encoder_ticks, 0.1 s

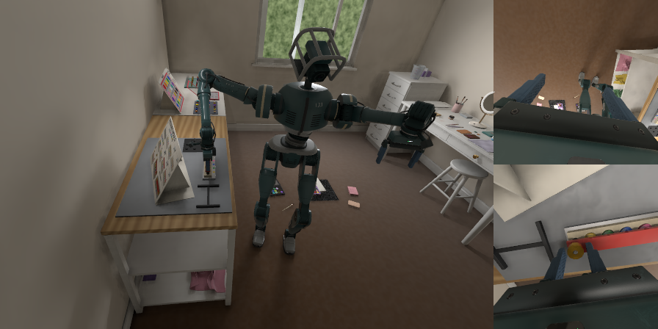R joints 13 109 -51 120 -91 49 92, 263 -472 90, 0 0 -100, -95 -30 0, 38. L joints 108 52 -80 83 99 -116 34, 478 327 400, 0 0 -100, 0 -100 0, 110. Torso joints 413. Base. Camera 1323 -168 906, -81 -7 -59, -14 99 7
2199,3288,1466,3410,1015,2608,3090,38,3280,2642,1140,2994,3175,733,2436,110,413,0,0,2048

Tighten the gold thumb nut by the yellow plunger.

2196,3289,1468,3411,1015,2606,2789,38,3280,2642,1140,2994,3175,733,2436,110,413,0,0,2048
